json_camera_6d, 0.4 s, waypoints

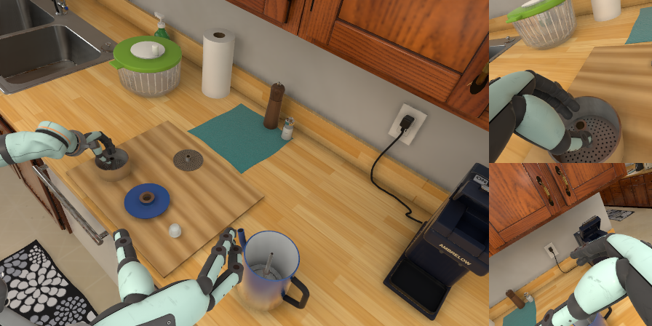R -63 71 331, -10 -47 88, 99 5 14, 81, tips 13 -10 103, 18 89 104, 3 90 105. L -379 -21 1005, 34 61 72, 8 74 -67, 26, tips 12 -20 105, 18 -59 105, 3 -59 105. Base. Camera 813, 11 -70 -71
{"right": {"position": [-0.063, 0.071, 0.331], "rotation": [0.114, -0.884, -0.454, 0.988, 0.053, 0.144], "gripper": 0.081, "thumb": [0.013, -0.010, 0.103], "index": [0.018, 0.089, 0.104], "middle": [0.003, 0.090, 0.105]}, "left": {"position": [-0.379, -0.021, 1.005], "rotation": [0.937, -0.284, -0.201, 0.082, 0.742, -0.665], "gripper": 0.026, "thumb": [0.012, -0.020, 0.105], "index": [0.018, -0.059, 0.105], "middle": [0.003, -0.059, 0.105]}, "base": [0.000, 0.000, 0.000]}

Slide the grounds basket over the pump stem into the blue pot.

{"right": {"position": [-0.063, 0.071, 0.331], "rotation": [0.113, -0.883, -0.455, 0.988, 0.053, 0.144], "gripper": 0.081, "thumb": [0.013, -0.010, 0.103], "index": [0.018, 0.089, 0.104], "middle": [0.003, 0.090, 0.105]}, "left": {"position": [-0.382, -0.007, 1.020], "rotation": [0.946, -0.268, -0.184, 0.081, 0.742, -0.665], "gripper": 0.013, "thumb": [0.013, -0.028, 0.105], "index": [0.018, -0.053, 0.105], "middle": [0.004, -0.050, 0.106]}, "base": [0.000, 0.000, 0.000]}
